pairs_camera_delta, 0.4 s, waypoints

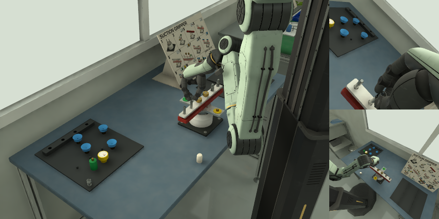R 112 -55 1348, -1 82 58, -93 -23 30, 6, tips 20 44 149, 31 68 150, 8 70 150, -13 50 73. Base. Camera 916, -1 -82 -57

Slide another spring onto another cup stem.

position x=+0 y=+22 z=+15 grip=-6 thumb thumb_x=+0 thumb_y=+5 thumb_z=-1 index index_x=-1 index_y=-3 index_z=-1 middle middle_x=+0 middle_y=-2 middle_z=-1 ring ring_x=-1 ring_y=+1 ring_z=-1 | base forward=+0 left=+0 turn_left=+0.0
